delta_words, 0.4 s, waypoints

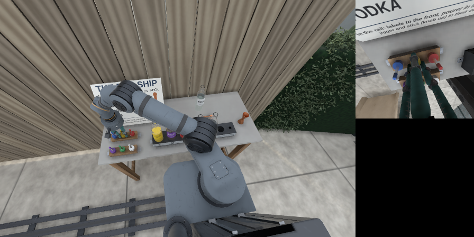R -352 794 393, 0 100 0, 78 0 63, 30. Camera 838, 0 84 54, 100 0 0

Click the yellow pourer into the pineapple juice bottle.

R right 1 up 16 close 12
